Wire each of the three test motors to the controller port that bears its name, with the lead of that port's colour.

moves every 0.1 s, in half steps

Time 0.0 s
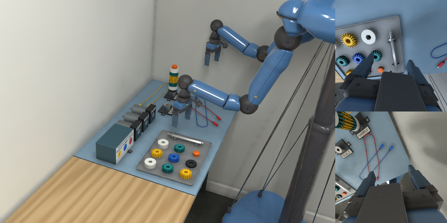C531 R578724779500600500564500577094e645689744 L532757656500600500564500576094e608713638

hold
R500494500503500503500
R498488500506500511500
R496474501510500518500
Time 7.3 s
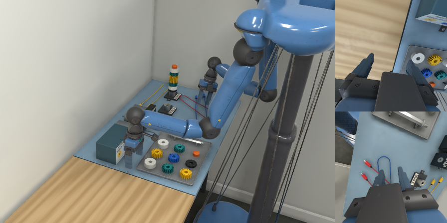C531 R562752702483597482403481485039e640714673 L478757572500600500536500593094e556713580

R552542502511468491500
R550542500509466489500
R548542500506466487500
R548542500502468484500
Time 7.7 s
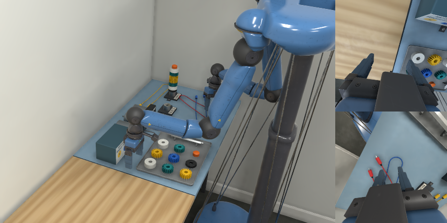C531 R575763702496599487410491457039e646712669 L478757572500600500536500593094e556713580

R544538499498472482500
R536536498498478486500
R526532499497484490500
R516520500499492494500
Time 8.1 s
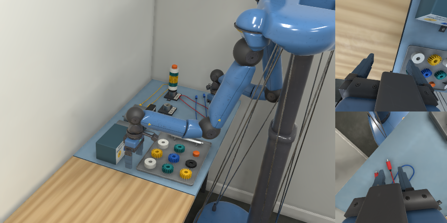C531 R583771702509599486419499442039e646712669 L478757573500600500536500593094e556713580

hold
hold
hold
R500520502500496500500
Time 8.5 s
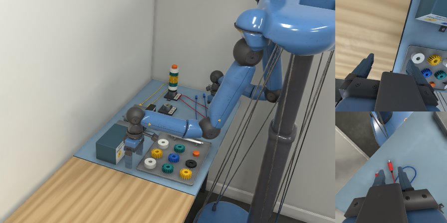C531 R584773702510598486420500441039e646712669 L478757572500600500536500593094e556713580

R501542504500494500500
R503548504500494500500
R502546502
R500538500500498500500
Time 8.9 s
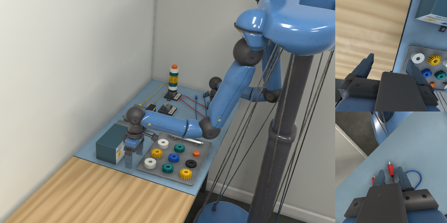C531 R584783702511598486422500438039e645712669 L478757573500600500536500593094e556713580

R500526500
R502514500
hold
hold
hold
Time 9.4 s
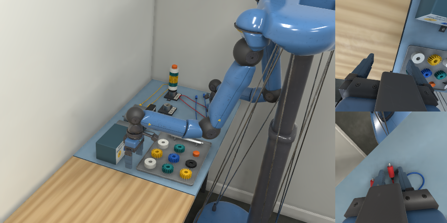C531 R584786703511598486422500437039e644712669 L478757572500600500536500593094e556713580

R500498500500500500462
hold
hold
hold
hold
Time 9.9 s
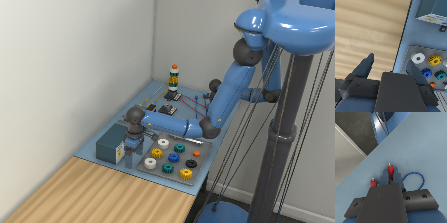C531 R584786703511598486422500437015e644712669 L478757572500600500536500593094e556713580

hold
hold
hold
R496474500500502500500
R490448501500506500500
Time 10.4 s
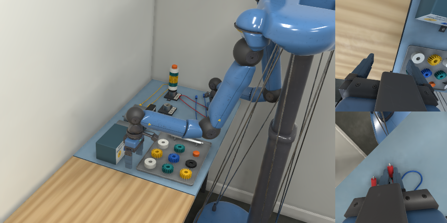C531 R584783703511598486422500438015e645712669 L478757573500600500536500593094e556713580

R480438500500518500500
R470440498500532500500
R462444497500538500500
R456450497500538500500
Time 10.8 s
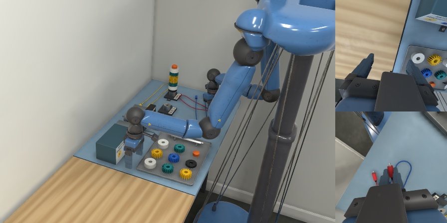C531 R576769702507599485409500459015e643713671 L478757572500600500536500593094e556713580

R452458494498536500500
R448462494498538500500
R447466491500538500500
R444470493500538500500
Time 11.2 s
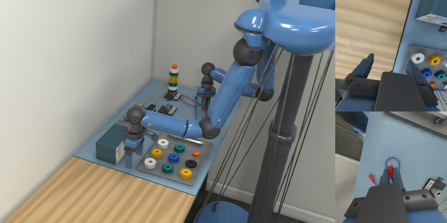C531 R567762701503598483402500483015e636715677 L478757573500600500536500593094e556713580

R440476493500538500500
R438482492500538500500
R438486492500536500500
R438490492500536502500
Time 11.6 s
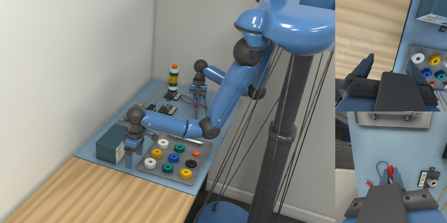C531 R551757699498599483401500514015e627716681 L478757573500600500536500593094e556713580

R436494492500538502500
R436498492500538500500
R437498490500538500500
R439498484500538500500
